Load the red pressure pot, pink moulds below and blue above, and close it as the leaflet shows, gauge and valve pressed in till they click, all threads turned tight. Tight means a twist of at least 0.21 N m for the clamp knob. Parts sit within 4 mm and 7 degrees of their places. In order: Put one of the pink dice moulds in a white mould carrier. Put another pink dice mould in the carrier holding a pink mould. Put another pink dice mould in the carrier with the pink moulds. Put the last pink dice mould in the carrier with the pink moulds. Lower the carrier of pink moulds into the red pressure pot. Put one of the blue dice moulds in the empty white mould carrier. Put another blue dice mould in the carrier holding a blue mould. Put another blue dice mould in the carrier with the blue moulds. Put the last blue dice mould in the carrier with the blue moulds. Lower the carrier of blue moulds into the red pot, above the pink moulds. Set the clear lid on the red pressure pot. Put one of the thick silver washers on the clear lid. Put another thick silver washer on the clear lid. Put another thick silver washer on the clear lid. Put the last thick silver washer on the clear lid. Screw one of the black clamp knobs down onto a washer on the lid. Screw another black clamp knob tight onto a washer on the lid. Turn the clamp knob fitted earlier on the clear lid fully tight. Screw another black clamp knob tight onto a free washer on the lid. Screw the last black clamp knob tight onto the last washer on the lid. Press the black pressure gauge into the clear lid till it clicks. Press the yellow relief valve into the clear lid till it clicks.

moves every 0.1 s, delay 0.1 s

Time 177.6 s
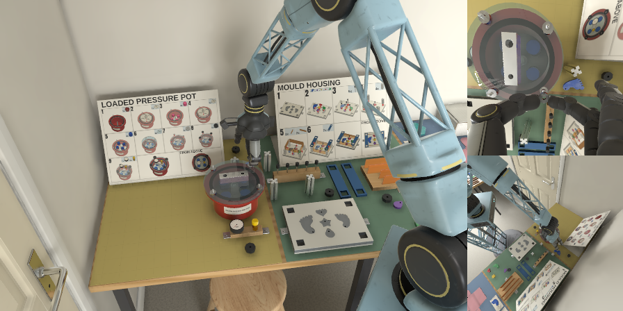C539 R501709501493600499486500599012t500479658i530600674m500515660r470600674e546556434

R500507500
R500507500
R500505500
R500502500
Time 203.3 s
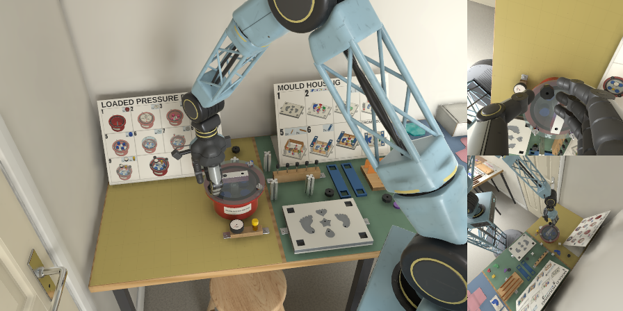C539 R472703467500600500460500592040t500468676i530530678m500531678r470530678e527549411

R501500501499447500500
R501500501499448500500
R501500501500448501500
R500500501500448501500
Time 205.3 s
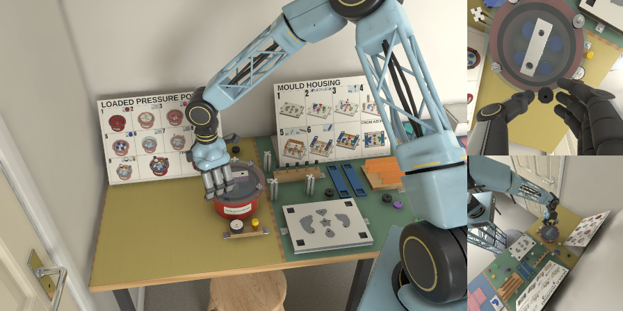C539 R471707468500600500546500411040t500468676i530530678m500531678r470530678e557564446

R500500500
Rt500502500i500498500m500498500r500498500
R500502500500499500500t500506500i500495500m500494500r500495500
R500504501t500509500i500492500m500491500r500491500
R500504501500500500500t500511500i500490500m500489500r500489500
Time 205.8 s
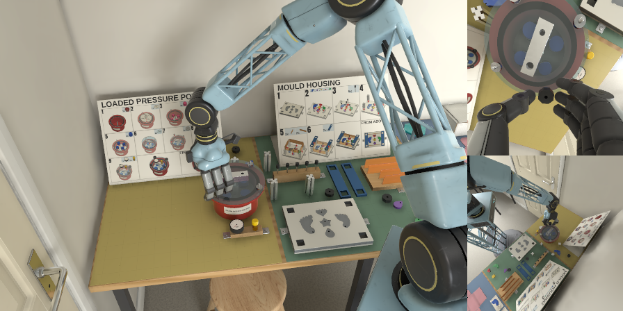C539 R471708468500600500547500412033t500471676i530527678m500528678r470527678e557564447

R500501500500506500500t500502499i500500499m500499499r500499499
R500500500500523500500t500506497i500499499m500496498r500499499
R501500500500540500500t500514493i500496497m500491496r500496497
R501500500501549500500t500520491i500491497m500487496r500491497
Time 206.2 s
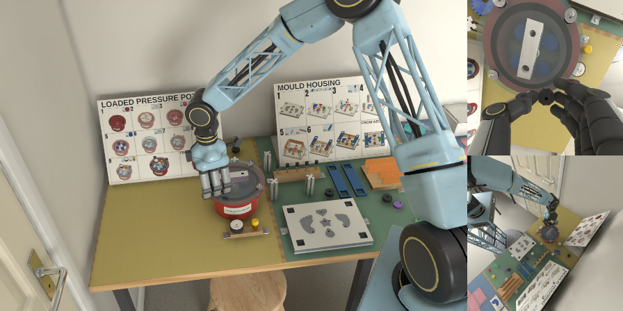C539 R471709469500600500527500404026t500476675i530523677m500526678r470522677e556564446

R501499500501551499500t500518492e484488482
R502499499500551499500t500519493i500493499m500485496r500494499
R502499498500551500500m500484495r500496499
R501498497501551500500m500483495
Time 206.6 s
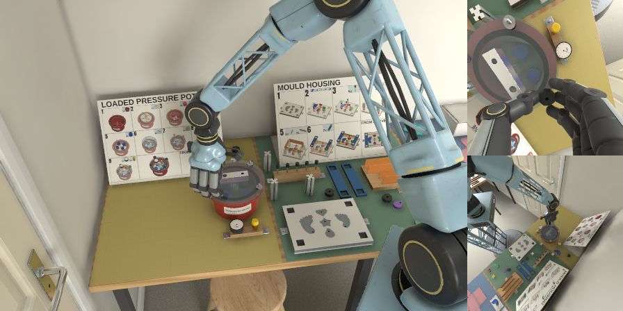C539 R472709469500600500456500410023t500480674i530514675m500527678r470513675e549559439

R501499497501551500500t500519493i500497500m500481495r500497500
R500499497500552500500t500519492r500498500
R500499497500553499500t500520492m500480495r500498500
R499499497500553499500i500498500m500479494
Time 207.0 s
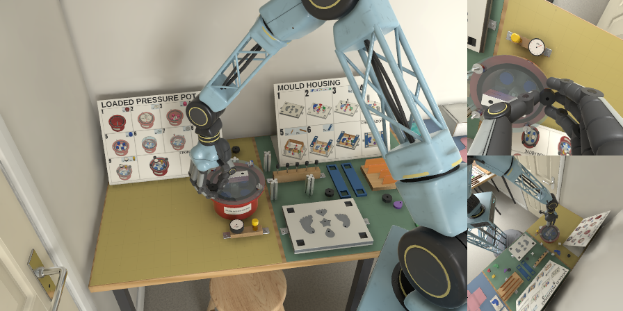C539 R473709469500600500403499474023t500480675i530510675m500527679r470510674e540554429

R498499497501553499500r500498500
R498499497501553500500
R498499497500553500500
R498499498500553500500
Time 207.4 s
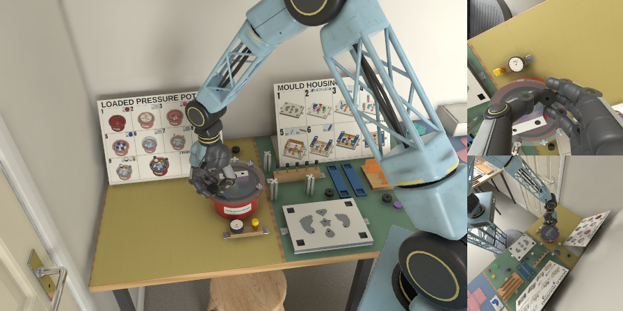C539 R473709468499600500413499549023t500480675i530509675m500527679r470508674e532552421

R497499498500553499500t500520491i500499499m500477493
R497499499500553499500
R497499499500553499500
R497499500500553500500
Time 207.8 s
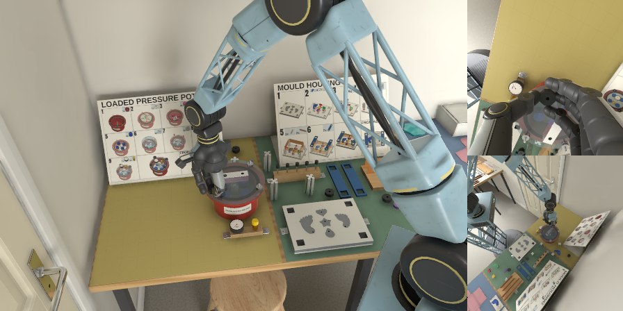C539 R472709467500600500462500593023t500480675i530508674m500527679r470508674e526552415

R497499500500553500500
R497499500500553500500
R498499501500553499500e483504484
R498499501500553499500
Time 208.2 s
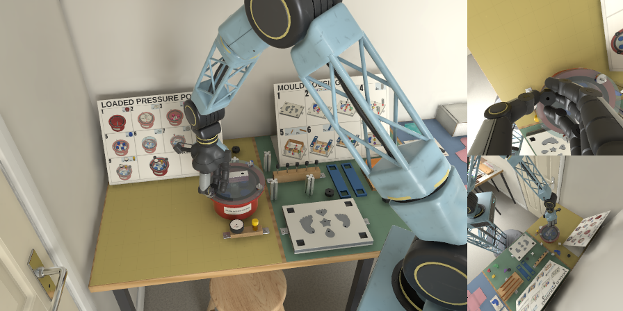C539 R471709467500600500537500593023t500481675i530508674m500527679r470508674e518553407

R499499502500553500500
R499499502500553500500
R500499502500553500500
R500499502500552500500
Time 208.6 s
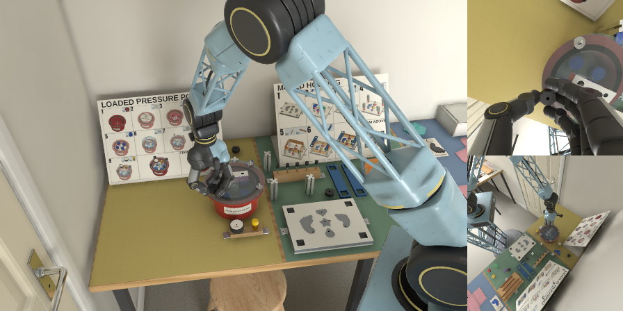C539 R471709468500600500595500531023t500481675i530508674m500527679r470508674e508556398

R501499501500552500500
R501499501500549500500
R501499500500532500500
hold
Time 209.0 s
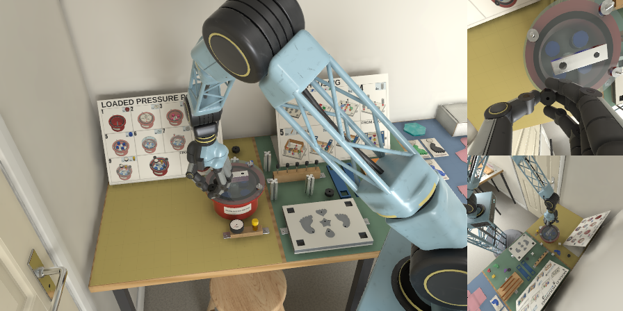C539 R470709468500600500595500467023t500481675i530508674m500527679r470508674e501559392

hold
hold
R501498499t500510497m500488497
Rt500499500m500499500
R501496499501497501500i500501500m500501500r500501500
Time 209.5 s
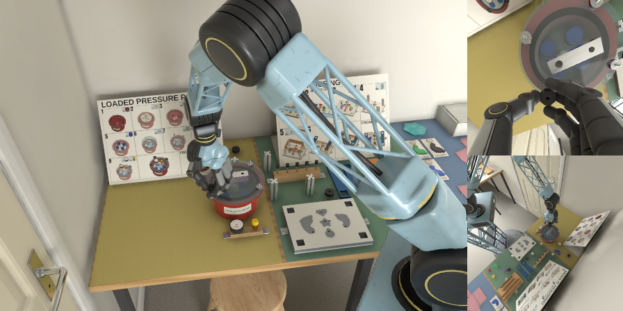C539 R471709468500600499594499466024t500480675i530508674m500528679r470508674e501559392

R501494499500495500500
R501488499500490500500t500500499i500502500m500501499r500502500
R500485499500483500500t500500499i500502500r500502500
R501489499500469500500t500496500i500506501m500504500r500506501
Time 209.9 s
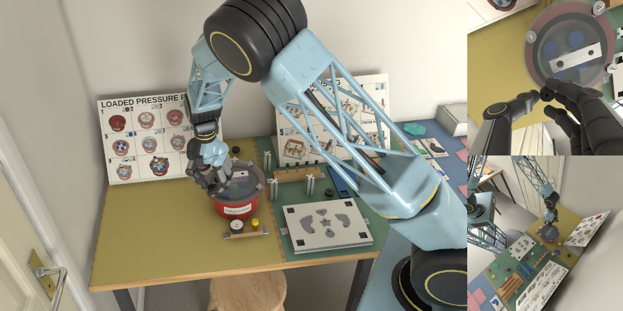C539 R471706468500600500597500476027t500478675i530509674m500529679r470509674e503557391

R501496499500456500500t500491501i500515503m500506500r500515503
R500501500499450500500t500490501i500517504r500517503
R501499499499448500500i500514503m500502499r500514502
R501499498500448500500i500509501m500499499r500509501
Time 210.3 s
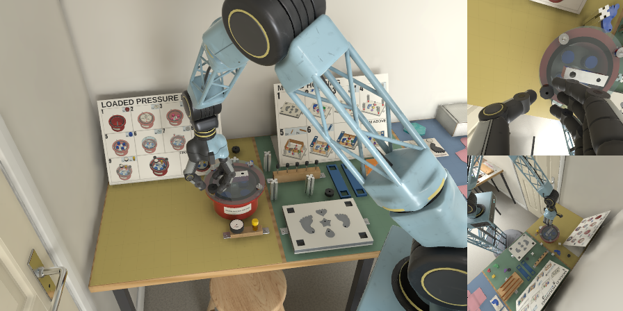C539 R471704468500600500593500538040t500471676i530524677m500534679r470524677e510553395

R501500499500448501500i500505501m500498499
R501500499499449501500m500497500
R502500500499449500500t500499500
R501500500500448500500
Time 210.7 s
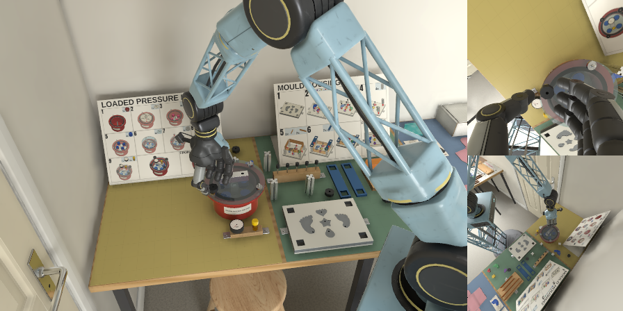C539 R471704467500600500532500595040t500468676i530530678m500532678r470530678e519550404

R501500500500448500500
R502500500499448500500
R502499500499449500500
R501499501499449501500
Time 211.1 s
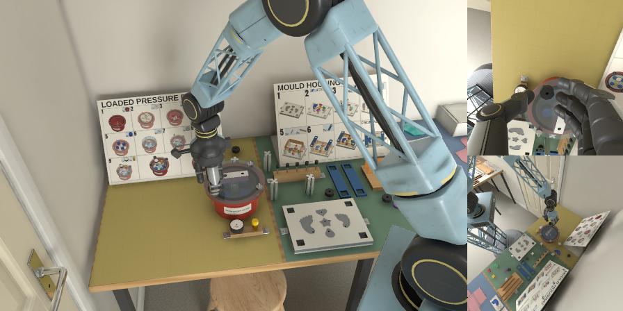C539 R472704467500600500467500594040t500467676i530530678m500531678r470530678e525550409

R501500501500448501500
R501501501500448500500
R501500501500448500500
R500500501499449500500e519503521
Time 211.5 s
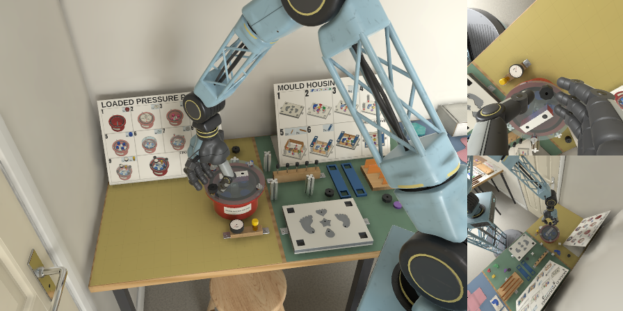C539 R472704467500600500411500546040t500467676i530530678m500531678r470530678e532549416

R501500502499449500500
R500500502499448500500
R499500501500448500500
R500500501500449500500
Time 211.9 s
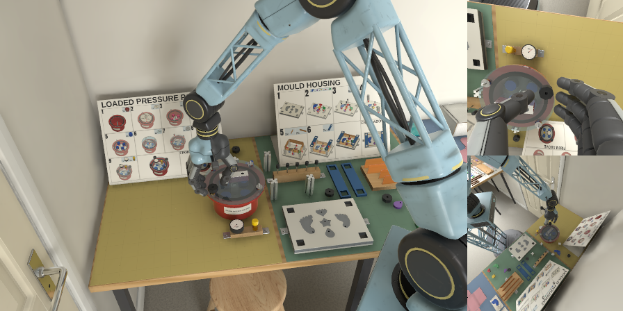C539 R472704468500600500407500463040t500467676i530530678m500531678r470530678e541552426

R500500501499449500500
R499500501499448500500
R499501501500448501500
R499501500500448501500
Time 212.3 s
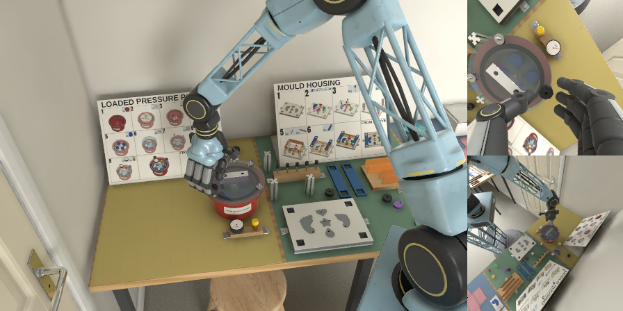C539 R472704469500600500449500414040t500467676i530530678m500531678r470530678e546554432

R499500500500449500500
R499504500500449500500e517516523
R498511499499448500500e515520526
R499513500499457500500e510519522
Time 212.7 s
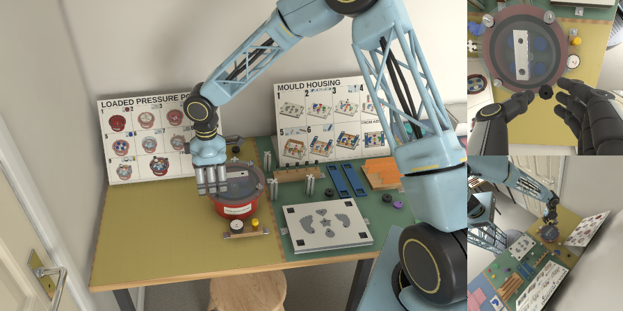C539 R471705468500600500522500402040t500467676i530530678m500531678r470530678e554558440

R499508500500477500500
hold
hold
hold
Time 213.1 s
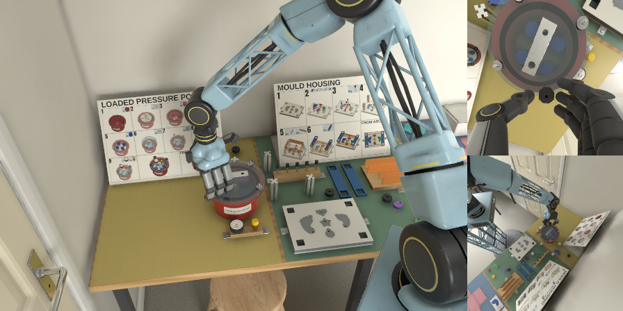C539 R471707468500600500550500413040t500467676i530530678m500531678r470530678e556563446

R500503500500498500500t500503500i500497500m500496500r500498501
R500504500500496500500t500507500i500493500m500493500r500494501
R500504500500499500500t500510500i500490500m500490500r500491500
R501501500500506500500t500511500i500489500m500489500r500489500
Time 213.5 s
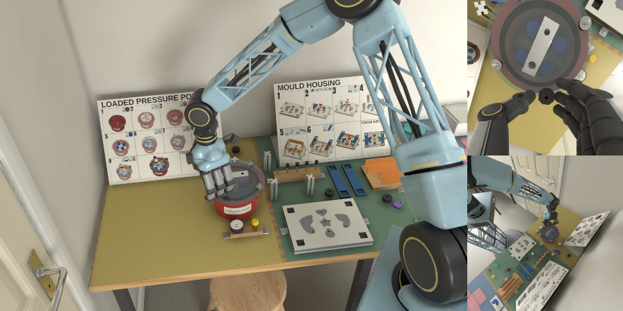C539 R471709469500600500552500415030t500473676i530525678m500526679r470525678e556564446

R501500500500522500500t500501499i500500499m500498499r500499499
R501500501500539500500t500506496i500499498m500495497r500499498
R501500501500549500500t500515493i500496497m500491496r500496497
R501499500501552500500t500520492i500492497m500488496r500492497
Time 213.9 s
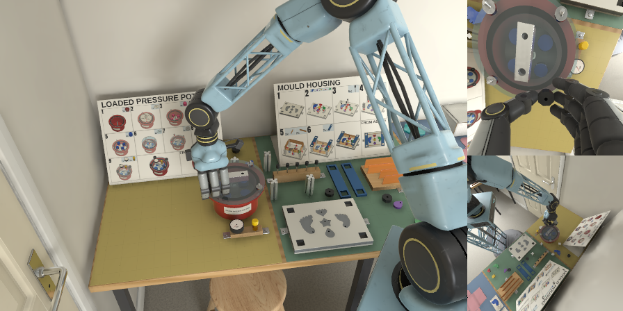C539 R472709469500600500516500401026t500476675i530521677m500525678r470521677e553562443

R501499499501552500500t500517493m500487496
R501499499500552500500t500518492i500494498m500483495r500493498
R501499498500552500500t500518493i500495499m500482495r500495499
R500498498501552499500
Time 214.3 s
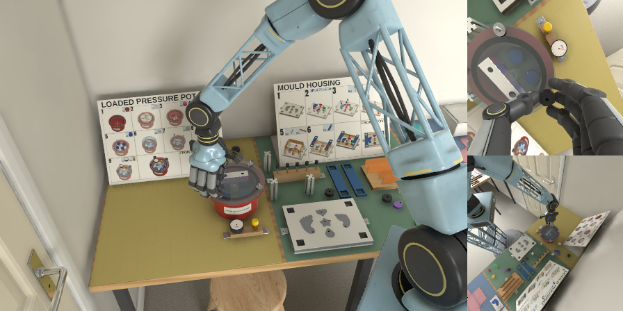C539 R472709469499600499443499418024t500479674i530513674m500526678r470513674e546557436

R500498497501551499500m500481494r500498500
R499499498501551500500t500518493m500480494r500498500
R499499498500552500500t500519492i500499500
R499499498500554500500
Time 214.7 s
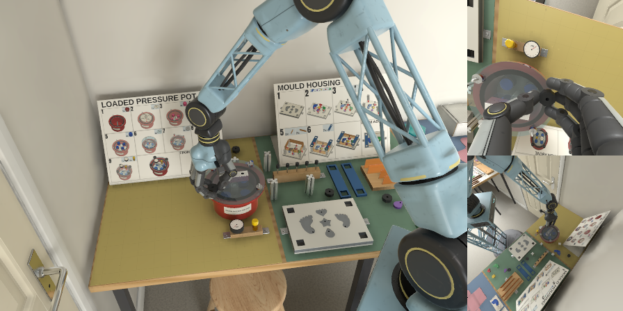C539 R473709468500600500402500478023t500480674i530510674m500527678r470510674e538554427

R498499498500554499500
R498499498501554499500
R498499499501554499500
R498498499500555500500
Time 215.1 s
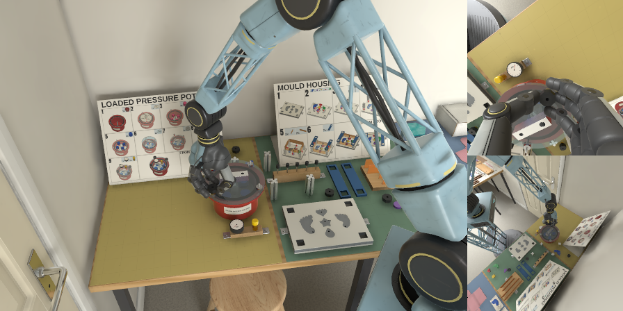C539 R472709467500600500416500554023t500480674i530510674m500527679r470509674e530552419

R498499499500555500500i500499500m500478493r500499500e483500483
R498499500500555499500
R498499500500554499500
R498499500500554499500
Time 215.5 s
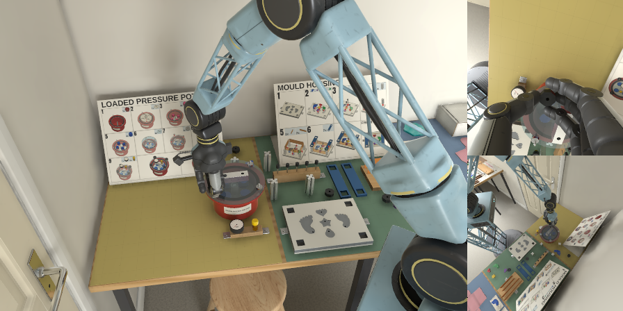C539 R472709467500600500490500599023t500480674i530509674m500527679r470508674e521552410

R498498501500554500500
R499499501500553500500
R499499501500552500500
R499498501500552499500
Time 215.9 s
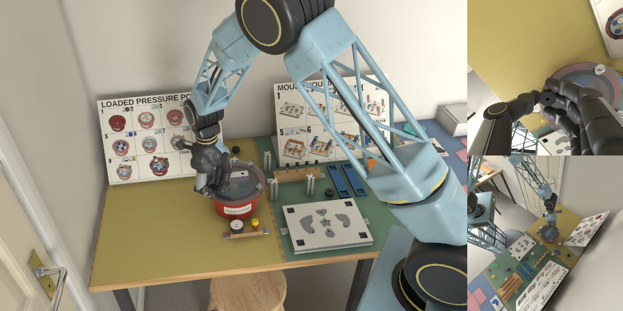C539 R471709467500600500562500578023t500480674i530509674m500527679r470508674e513554402

R500498501500552499500
R500499501500552500500
R501498501501552500500
R501498501500552500500
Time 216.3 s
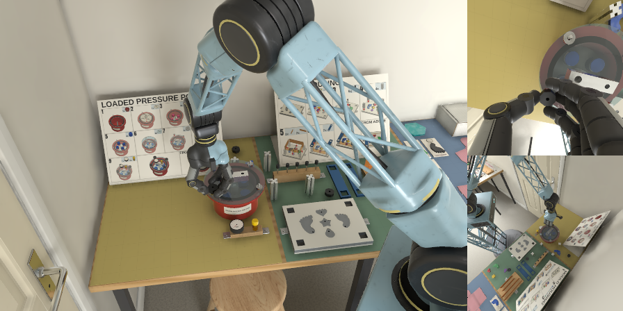C539 R471709468500600500599500514023t500480674i530509674m500527679r470508674e504558394

R501499501500549500500
R501498500500533500500
R501498499
R501498499500502500500
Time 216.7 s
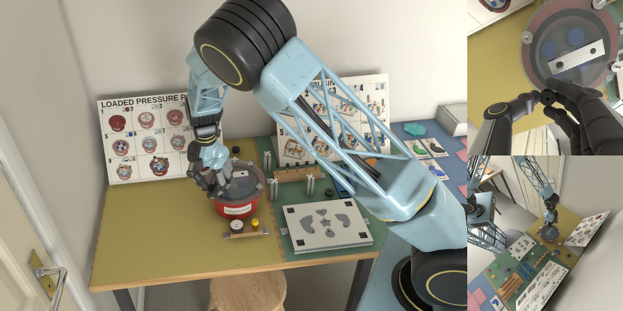C539 R471709468500600500594500466023t500480674i530509674m500527679r470508674e499560390

hold
Rt500515494i500499500m500481494
Rt500506498m500493498
R501498498500498500500t500499500i500501500m500501500
R501496498500497500500r500501500
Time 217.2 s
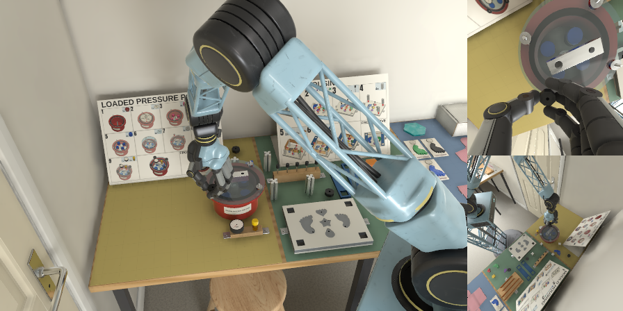C539 R471709468500600500594500466025t500479675i530508674m500528679r470508674e499560390

R501494499500496500500t500500499i500502500m500501500r500502500
R500489499500491500500t500500499i500502500m500501500
R500485499500484500500t500498499i500503500m500502499r500503500
R501488499500471501500t500494500i500510502m500505500r500510502
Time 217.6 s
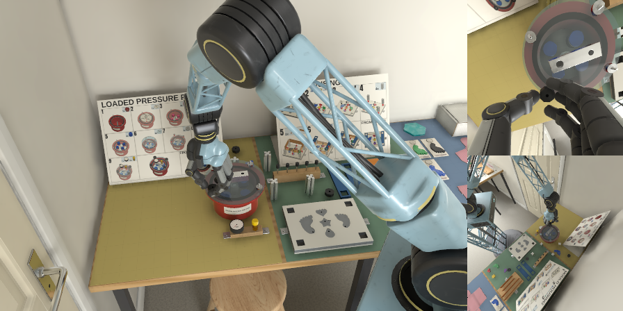C539 R471706468500600500597500475028t500478675i530510674m500529679r470510674e501559389

R501496499500457500500t500491501i500516503m500506499r500517503
R501500500500450500500t500492501i500516503m500504499r500516503
R500500499499448500500i500511502m500500499r500512502
R501499498499448500500t500497501i500506502m500498500
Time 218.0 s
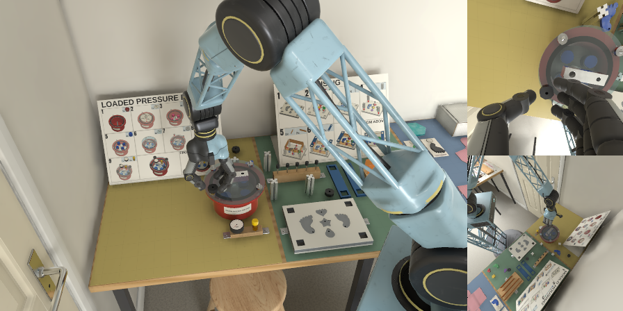C539 R471704468500600500593500536041t500470675i530526677m500534678r470526677e508554393

R501500499500448500500i500503501m500497500r500503501
R501500499500448500500r500502501
R501499500499449500500t500499500i500501500m500498500
R502499500499449501500
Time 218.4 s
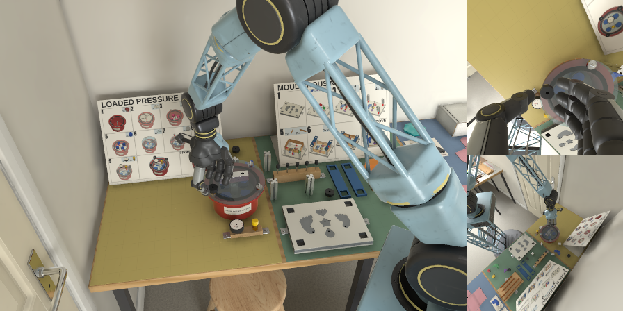C539 R471704467500600500534500594040t500468676i530530678m500531678r470530678e517551402

R502500500499448501500
R501500500500448500500
R501500501500449500500
R501500500499449500500
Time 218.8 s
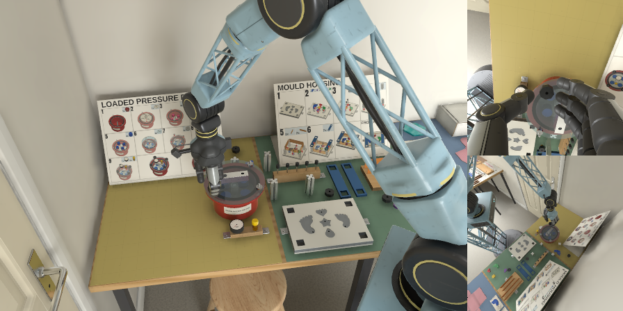C539 R472704467500600501469500595040t500467676i530530678m500531678r470531678e523550408

R502500501499448500500
R501500501499448500500
R501500501500448500500e520502521
R501500501500449500500
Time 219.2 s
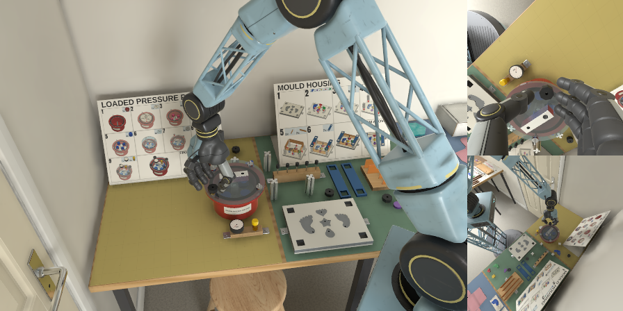C539 R472704467500600500408500539040t500467676i530530678m500531678r470531678e532550417

R501500502499449501500
R499500501499448500500
R500500502499448500500
R500500501500449500500
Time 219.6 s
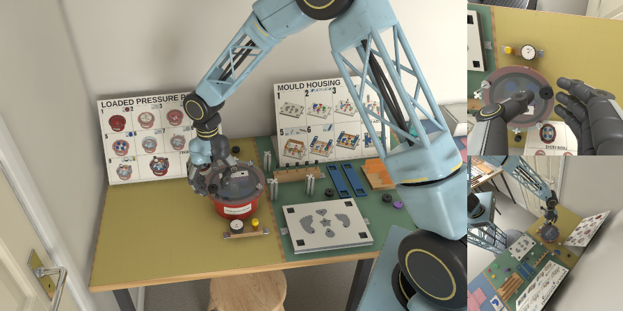C539 R472704468500600500403500474040t500467676i530530678m500531678r470531678e538551423

R500500501500449500500
R499500500499448500500
R498500501499448500500
R499501501499449501500
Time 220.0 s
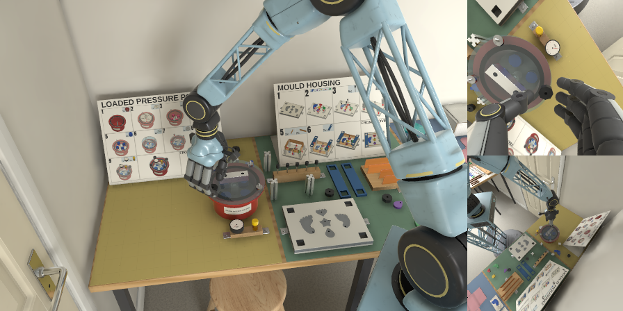C539 R472704468500600500447500415040t500467676i530530678m500531678r470531678e545553430

R499500500500449501500
R499504500500448500500
R499511499500448500500
R498514500499456500500
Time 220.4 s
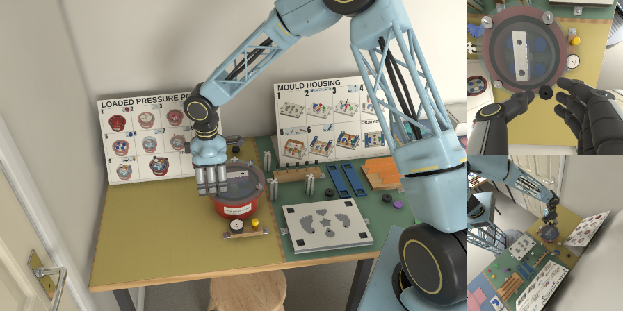C539 R471706469500600500529500404040t500467676i530530678m500531678r470531678e553559441

R500508500500475500500
hold
hold
hold
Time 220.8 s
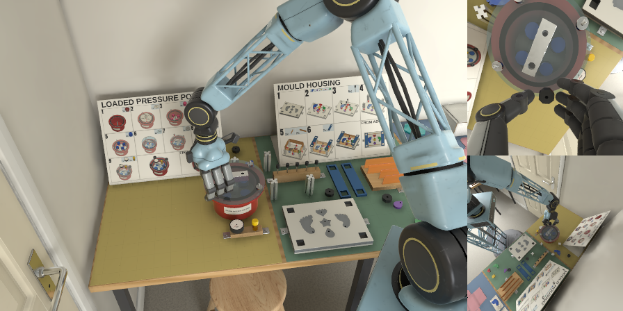C539 R471708469500600500550500413040t500467676i530530678m500531678r470531678e554562444

R500503500499498500500t500503500i500498500m500498500r500497500
R499505499499496500500t500506500i500494500m500494500r500494500
R499504500500499500500t500509500i500491500m500491500r500490500
R500501500500502500500t500511500i500489500m500489500r500489500
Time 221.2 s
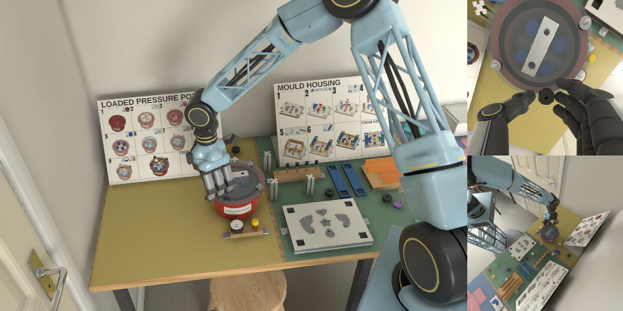C539 R471709469500600500552500414031t500472676i530525678m500527678r470525678e554563445

R500499500500503500500t500501500i500501500m500499500r500500499
R500500501500506500500t500505497i500500498m500497498r500500498
R500501501501523500500t500513493i500497497m500492496r500497497
R501500500501540500500t500519491i500491497m500488496r500492497
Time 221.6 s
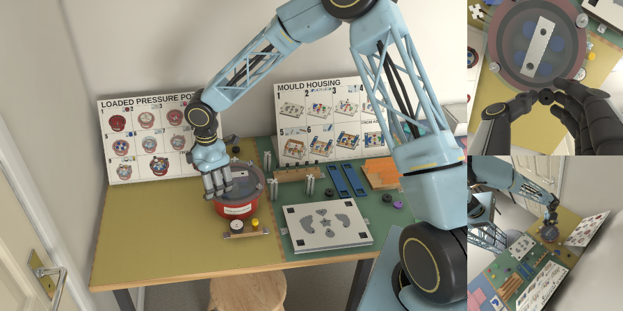C539 R471709469500600500545499411026t500476675i530522677m500526678r470522677e554563444

R501499499500550500500t500517493i500493498
R501499499500552500500t500518493i500493499m500485496r500493499
R501499499501552500500
R501499498501551500500i500496499m500483495r500496499
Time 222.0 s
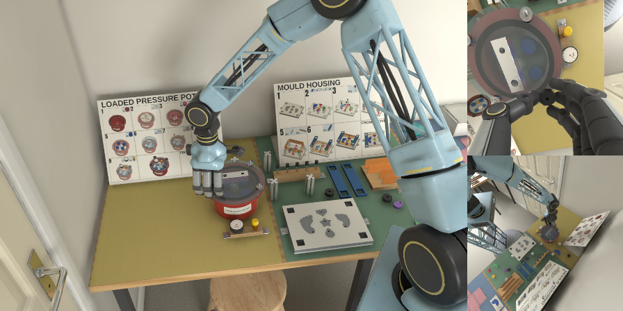C539 R472709469500600500466500406023t500480674i530513675m500527678r470513674e546557436

R501499497500551500500t500518493m500482495
R501499497500553500500i500498500r500498500
R500499497501554499500
R499499497501554499500t500518493m500481495
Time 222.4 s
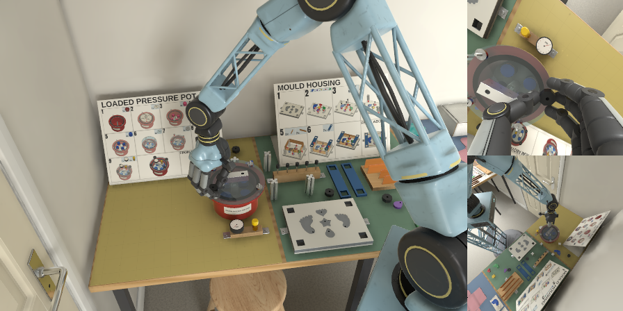C539 R473709469500600500411500455023t500480674i530511674m500527678r470510674e538554428

R499499497500554499500i500499500r500498500
R499499497500554500500t500519493i500499500
R498499497501554500500t500519492i500498499m500480494
R497499497501554499500m500479494r500499500
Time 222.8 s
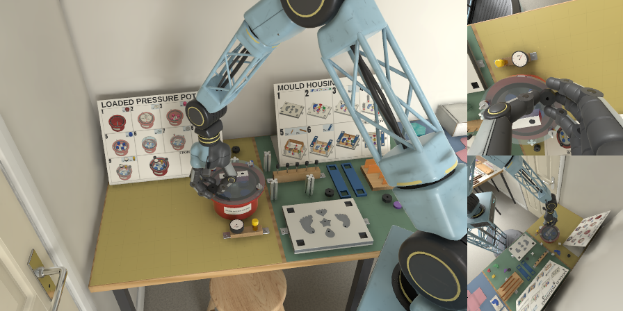C539 R473709468499600500402500522023t500480675i530510674m500527679r470509674e533553422

R497499498500554499500t500519492r500499500
R497499499500553500500
R497499499500551500500
R497499499500534500500
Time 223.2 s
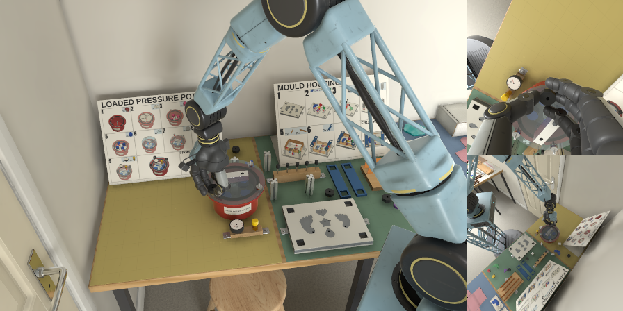C539 R472709467499600500453500588023t500480675i530509674m500527679r470508674e523552412

R498499500500514499500
hold
R498499501500500500500
hold
